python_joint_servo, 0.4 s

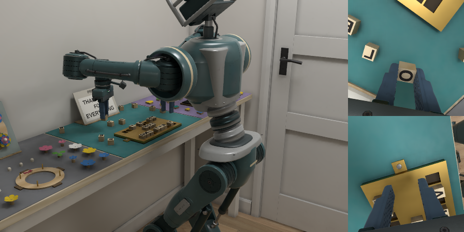R joints 104 41 -115 133 -93 71 5, 308 -134 66, 0 0 -100, -100 8 0, 36. L joints 95 30 -104 96 -87 79 -94, 468 106 73, 1 1 -100, -34 94 1, 23. Torso joints 350. Base. Camera -713 1284 609, 54 -78 -31, -82 -57 0
right.servo_j([1.808, 0.709, -2.007, 2.322, -1.628, 1.247, 0.090])
right.gripper.move(0.036)
left.servo_j([1.659, 0.516, -1.813, 1.683, -1.524, 1.370, -1.638])
left.gripper.move(0.023)
torso.move(0.350)
base.move(0.000, 0.000, 0.000)

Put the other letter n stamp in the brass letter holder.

right.servo_j([1.831, 0.904, -2.057, 2.099, -1.568, 1.255, -0.197])
left.servo_j([1.700, 0.501, -1.862, 1.924, -1.544, 1.323, -0.549])
left.gripper.move(0.013)
